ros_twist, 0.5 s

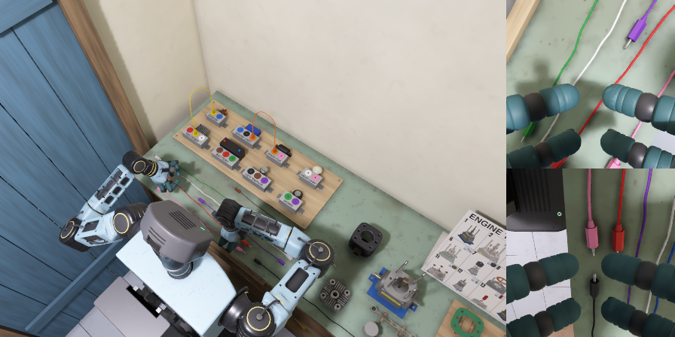R 284 32 92, 0 -6 -100, 100 2 0, 13, tips 19 -15 109, 19 14 109, -19 15 109, -19 -15 109. L 328 377 107, 44 -27 -85, -82 -51 -26, 13, tips 19 15 109, 19 -15 109, -19 -14 109, -19 15 109. Base. Camera -43 -368 1408, 39 35 -85, 63 -77 -3

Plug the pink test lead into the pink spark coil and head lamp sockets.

right_twist: {linear: {x: 0.000, y: 0.004, z: 0.000}, angular: {x: -0.01, y: 0.00, z: 0.00}}
right_gripper: {position: 0.013}
right_thumb: {thumb_x: 0.000, thumb_y: 0.000, thumb_z: 0.000}
right_index: {index_x: 0.000, index_y: 0.000, index_z: 0.000}
right_middle: {middle_x: 0.000, middle_y: 0.000, middle_z: 0.000}
right_ring: {ring_x: 0.000, ring_y: 0.000, ring_z: 0.000}
left_twist: {linear: {x: 0.000, y: 0.004, z: -0.002}, angular: {x: -0.01, y: 0.00, z: 0.00}}
left_gripper: {position: 0.013}
left_thumb: {thumb_x: 0.000, thumb_y: 0.000, thumb_z: 0.000}
left_index: {index_x: 0.000, index_y: 0.000, index_z: 0.000}
left_middle: {middle_x: 0.000, middle_y: 0.000, middle_z: 0.000}
left_ring: {ring_x: 0.000, ring_y: 0.000, ring_z: 0.000}
cmd_vel: {linear: {x: 0.000, y: 0.005}, angular: {z: 0.000}}
